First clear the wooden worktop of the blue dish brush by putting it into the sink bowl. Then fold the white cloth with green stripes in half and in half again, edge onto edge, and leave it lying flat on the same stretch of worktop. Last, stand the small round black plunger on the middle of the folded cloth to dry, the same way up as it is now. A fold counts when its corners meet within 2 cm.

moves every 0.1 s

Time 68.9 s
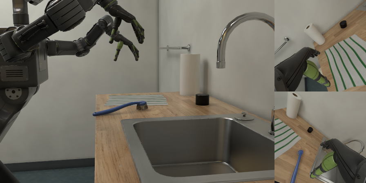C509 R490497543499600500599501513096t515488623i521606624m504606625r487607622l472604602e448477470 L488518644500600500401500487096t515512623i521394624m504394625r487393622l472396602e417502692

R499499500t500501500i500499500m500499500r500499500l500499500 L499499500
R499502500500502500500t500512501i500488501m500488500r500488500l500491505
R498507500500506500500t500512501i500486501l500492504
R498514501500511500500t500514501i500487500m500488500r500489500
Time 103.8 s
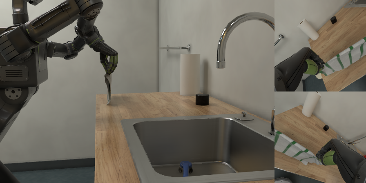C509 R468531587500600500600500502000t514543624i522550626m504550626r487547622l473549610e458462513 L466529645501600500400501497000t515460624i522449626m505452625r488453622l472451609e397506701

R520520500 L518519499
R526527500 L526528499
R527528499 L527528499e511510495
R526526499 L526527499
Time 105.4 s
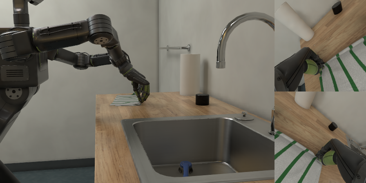C509 R505565588500600500600500503000t514543624i522550626m504550626r487547622l473549610e466486516 L504564646500600500400500498000t515460624i522449626m505452625r488453622l472451609e416522689

hold
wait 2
R499499500
hold
hold
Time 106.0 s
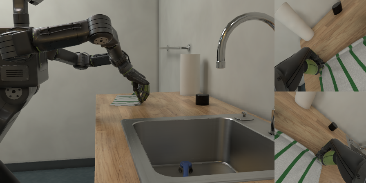C509 R505565588500600500600500502000t514543624i522550626m504550626r487547622l473549610e466486516 L504564646500600500400500498000t515460624i522449626m505452625r488453622l472451609e416522689

hold
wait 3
Rt507539476i497477488m501488493r500502500l499501500 Lt506461477i496525487m501510494r500499500l500499500
Rt504520490i499495497m500501497r499512502l498508501 Lt503479489i498509495m500497498r499491501l497490502
Rt502490499i500515500m501516500r499522502l498522501 Lt501508499i499484501m500481501r498473502l498477501
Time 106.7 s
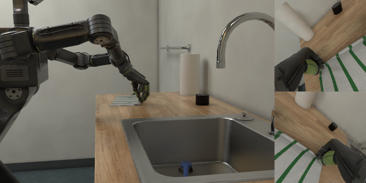C509 R505565588500600500600500503000t514544623i522553626m502553625r486554623l471554610e466486516 L504564646500600500400500498000t515459623i522448626m503449624r487447623l470444611e416522689

Rt501473501i500524500m501527501r499527500l501528500 Lt500524501i499475500m500473502r499474501l501474500
Rt501468502i499521499m501522500r501519499 Lt501529502i499475499m501481501r501485499
Rt500480501i499515499r502509498 Lt500518501i500486499m501488500r502492498l502491499
Rt500494500i500506500r501503499l500503499 Ll501496499
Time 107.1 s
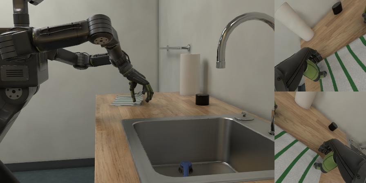C509 R505565588500600500600500503047t515515624i521577625m504577625r487577622l473579610e466486516 L504564646500600500400500498046t515484624i521422625m504425626r487424622l472421610e416522689

Ri500502500 Lt499500500i501500500
Rt500501500r500501500 Lt500499500i500501500
Rl500501500
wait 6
R502499499 L502499499
R509500499 L509500499
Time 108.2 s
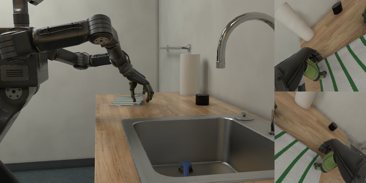C509 R505565588500600500600500502047t515516624i521577625m504578625r487578622l472580609e466487517 L504564646500600500400500498045t515483624i521423625m504423626r488422622l472420609e417522688

R517501499 L517501499
R525501499e501505508 L524500499
R527495500 L527494499
R523482500 L523483499
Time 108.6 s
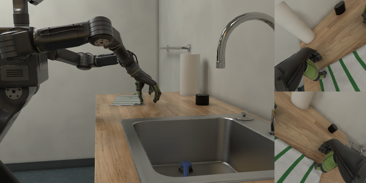C509 R515565588500600500600500502047t515516624i521577625m504578625r487578622l472580609e467488519 L514564646499600500400499498045t515483624i521423625m504423626r488422622l472420609e423522683

R512474499500498499500 L514475499500502499500
R497472499500492499500 L501475499500508499500
R484475500500486499500 L491478497500514499500e496489507
R475479502501483500500 L486480494500517499500
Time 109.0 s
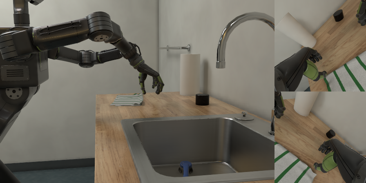C509 R516555589500600499599500513047t515516624i521577625m504578625r487578622l472580609e466483515 L516555645500600500400500509045t515483624i521423625m504423626r488422622l472420609e425518683

R472485504501481500500 L485484492500518500500
R474491504500481500500e497493487 L489489491500519500500
R477496504500481500500e497494488 L492494491500520500500
R478498504500481500500 L492497490500519500500
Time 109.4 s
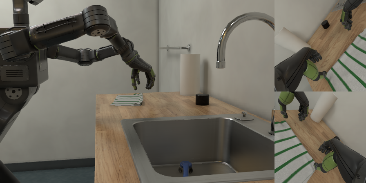C509 R505550591501600500591500541047t515516624i521577625m504578625r487578622l472580609e464479508 L511550642500600500407500536045t515483624i521423625m504423626r488422622l472420609e423516685

R478498505500481500500 L492497490500519500500
R478498504500481500500 L493498489500519500500
R477499504500481501500 L493498489500519500500
R478498504500481500500 L493498489500519500500
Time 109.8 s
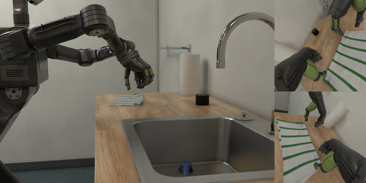C509 R496550593500600500576500565047t515516624i521577625m504578625r487578622l472580609e464480504 L509550638500600500421500561045t515483624i521423625m504423626r488422622l472420609e424517685

R478498505500481500500 L494498489500519500500
R478498505500481500500e499499495 L494499489500519500500
R478499505500481500500 L494499489500519500500
R479498507500481500500 L495498489500519500500
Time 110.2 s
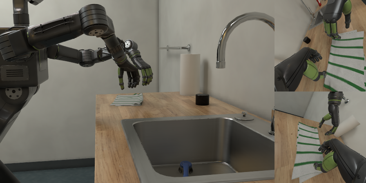C509 R487550596501600500555500584047t515516624i521577625m504578625r487578622l472580609e463480502 L506550634500600500441500581045t515483624i521423625m504423626r488422622l472420609e427518682

R480498509500482500500 L496498488500519500500
R481499511500482500500 L496498487500519500500
R483499513500481500500 L496499488500519500500
R485499516500481500500 L496499488500519500500
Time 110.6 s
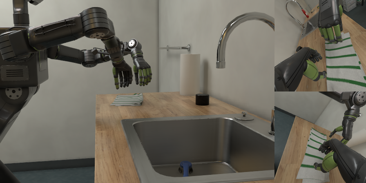C509 R479550601500600500529500596047t515516624i521577625m504578625r487578622l472580609e464482504 L505549629500600500466500594045t515483624i521423625m504423626r488422622l472420609e431518677

R488499517500481500500 L496499489500518500500
R490499516500483500500 L496498489500517500500e512494487
R493499514500486500500 L497498490500515500500
R495498511501489500500 L498498493500511499500
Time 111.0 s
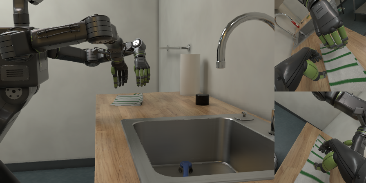C509 R475549608500600499505501600047t515516624i521577625m504578625r487578622l472580609e466488510 L504549625500600500491500600045t515483624i521423625m504423626r488422622l472420609e436516672

R496499507500492500500 L498499495500507500500
R498499502500496500500 L498499497
hold
hold
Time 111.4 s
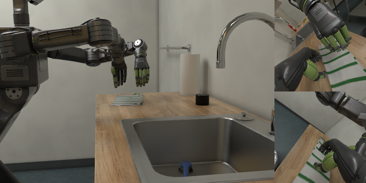C509 R474549610500600500497500600047t515516624i521577625m504578625r487578622l472580609e467490512 L504550624500600500497500600045t515483624i521423625m504423626r488422622l472420609e437516670

R499499499
R499500496501501500500
R497503488504502500500e499502484
R496507477508503499500e497505468
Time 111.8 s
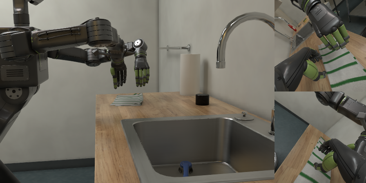C509 R474551608500600504499496600047t515516624i521577625m504578625r487578622l472580609e466490509 L504550624500600499497501600045t515483624i521423625m504423626r488422622l472420609e437516670

R494510466513504499500e493512452
R492515462514505500500
R491522465510504500500
R493524474505502500500
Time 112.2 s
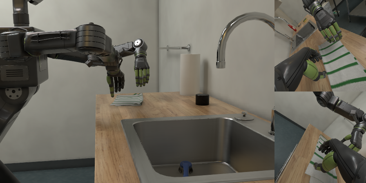C509 R471558593502598520505480598047t515516624i521577625m504578625r487578622l472580609e462496489 L504549623500600500497500600045t515483624i521423625m504423626r488422622l472420609e437516670

R495522485
R497515494
R498507499
hold
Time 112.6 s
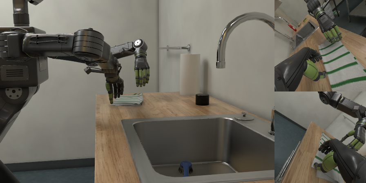C509 R471564591501598521505479598047t515516624i521577625m504578625r487578622l472580609e461501485 L504550624500600500497500600045t515483624i521423625m504423626r488422622l472420609e437516670

hold
hold
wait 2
R498499501
hold
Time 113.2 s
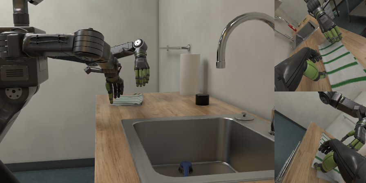C509 R470564591501598520505479598047t515516624i521577625m504578625r487578622l472580609e461500485 L504550623500600500497500600045t515483624i521423625m504423626r488422622l472420609e437516670

hold
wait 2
R499502499
R499504499501499500500
R499505499
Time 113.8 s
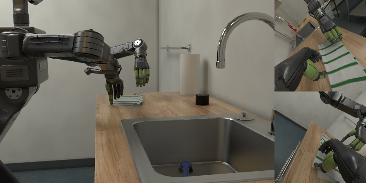C509 R470565591501598521504479598047t515516624i521577625m504578625r487578622l472580609e461501485 L504550623500600500497500600045t515483624i521423625m504423626r488422622l472420609e437516670

R498505500
R498505500
R499499499
hold
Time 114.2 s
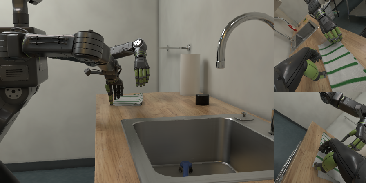C509 R470565591501598521504479598046t515517624i521577625m504578625r487578622l472580609e461502485 L504550623500600500497500600045t515483624i521423625m504423626r488422622l472420609e437516670

hold
hold
R498499500
hold
hold
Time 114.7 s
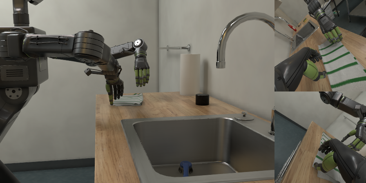C509 R470565591501598521504479598047t515517624i521577625m504578625r487578622l472580609e461502485 L504550623500600500497500600045t515483624i521423625m504423626r488422622l472420609e437516670

R498500500
R499500499
R501500498
R504501496
R505501495t500499500
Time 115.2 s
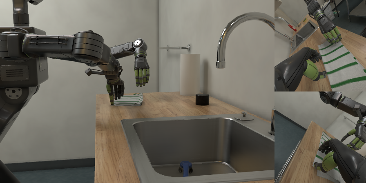C509 R472566590501598521504479598045t515518624i521577625m504578625r487578622l472580609e461502484 L504550624500600500497500600045t515483624i521423625m504423626r488422622l472420609e437516670

R505500495
R505500495t500497500
R505500495
R504501496
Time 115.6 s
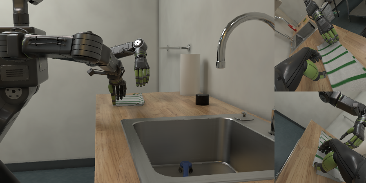C509 R474566588501598521504479598046t516517624i521577625m504578625r487578622l472580609e460503483 L504550623500600500497500600045t515483624i521423625m504423626r488422622l472420609e437516670

R503501496
Rt499497501
R500500499t498496501
hold
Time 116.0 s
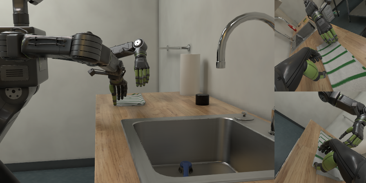C509 R475566588501598521504479598046t516517625i521577625m504578625r487578622l472580609e460503482 L504550623500600500497500600045t515483624i521423625m504423626r488422622l472420609e437516670

hold
hold
R499493499t498488499i500508500m500508500r500508500l501506500
R500488499500501500500t499486499
R501488498499507500500t500492499
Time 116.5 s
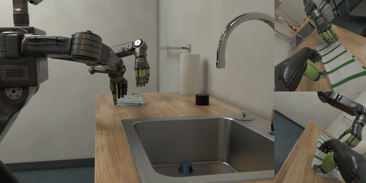C509 R475563588501598521505479598062t514507624i521584625m504584625r487584622l473585609e460502482 L504550623500600500497500600045t515483624i521423625m504423626r488422622l472420609e437516670

R502492497498514500500t501500500l500503500
R501495498497518501500t501504500
R501498499497519501500l500501500
R502499499498520501500
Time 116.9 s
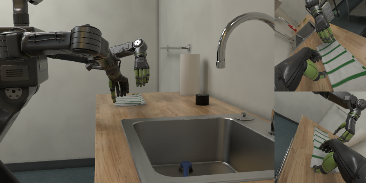C509 R477561587505599516528483594063t515508624i521585625m504586625r487586622l473588609e460498482 L504549623500600500497500600045t515483624i521423625m504423626r488422622l472420609e437516670

R502500498498520501500
R502499498498520501500
R502499498497520501500
R502499499497519501500e505504512
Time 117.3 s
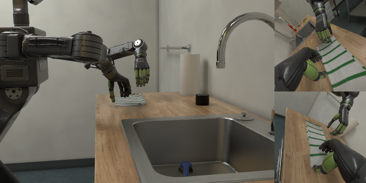C509 R478562585507599511555487582063t515508624i521585625m504586625r487586622l473588609e460503484 L504550623500600500497500600045t515483624i521423625m504423626r488422622l472420609e437516670

R502500499497519501500
R502500498497520501500
R501500497497520501500
R501500497497519501500
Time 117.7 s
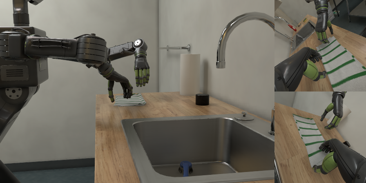C509 R480562585508600504577491563063t515508624i521585625m504586625r487586622l473588609e463505490 L504550623500600500497500600045t515483624i521423625m504423626r488422622l472420609e437516670

R502500497497519501500e506499519
R503501496497519501500
R502501496497519500500
R502501496497520501500
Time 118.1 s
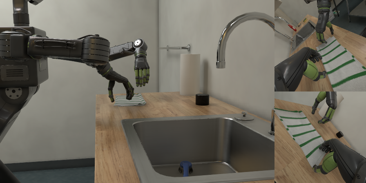C509 R481562583507600498592494539063t515508624i521585625m504586625r487586622l473588609e465505498 L504550623500600500497500600045t515483624i521423625m504423626r488422622l472420609e437516670

R502500496497520501500
R502500496497519501500
R502500496497519501500e503500520
R502501495497519501500
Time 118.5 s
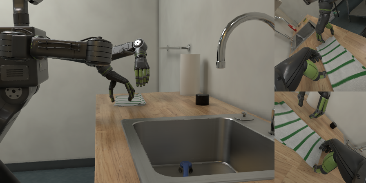C509 R482563581504600492599497511063t515508624i521585625m504586625r487586622l473588609e467507506 L504550624500600500497500600045t515483624i521423625m504423626r488422622l472420609e437516670

R502501495497519501500
R501501495497518501500
R501500496497516500500e501497517
R501500497498512500500e501492514
